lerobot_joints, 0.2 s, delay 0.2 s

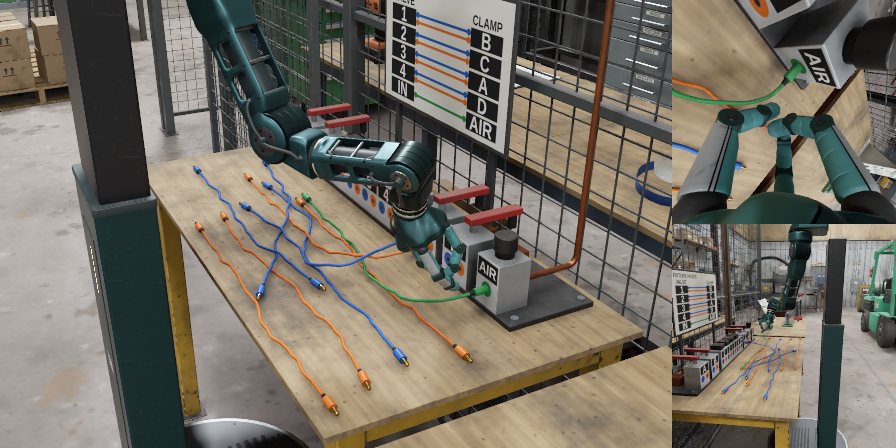R joints 60 22 75 22 -108 7, 380 -370 913, 47 -28 -84, 24 -87 42, 10, tips 0 -15 152, -10 -6 133, -12 7 152. Torso joints 811. Base. Camera -299 -1374 1605, 37 82 -44, 91 -42 -2
{"j1.pos": 60.4, "j2.pos": 21.7, "j3.pos": 75.0, "j4.pos": 21.6, "j5.pos": -107.8, "j6.pos": 7.1, "grip.pos": 7, "thumb_x.pos": 0.0, "thumb_y.pos": -14.5, "thumb_z.pos": 152.3, "index_x.pos": -10.1, "index_y.pos": -5.9, "index_z.pos": 133.3, "middle_x.pos": -12.3, "middle_y.pos": 7.1, "middle_z.pos": 152.3, "t1.pos": 810.9, "forward.pos": 0.0, "left.pos": 0.0, "turn_left.pos": 0.0}

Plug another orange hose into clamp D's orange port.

{"j1.pos": 60.9, "j2.pos": 19.5, "j3.pos": 79.4, "j4.pos": 23.5, "j5.pos": -107.4, "j6.pos": 14.7, "grip.pos": 7, "thumb_x.pos": 0.0, "thumb_y.pos": -14.2, "thumb_z.pos": 151.9, "index_x.pos": -9.1, "index_y.pos": -5.0, "index_z.pos": 134.2, "middle_x.pos": -12.7, "middle_y.pos": 7.5, "middle_z.pos": 152.5, "t1.pos": 811.0, "forward.pos": -0.1, "left.pos": 0.0, "turn_left.pos": 0.0}
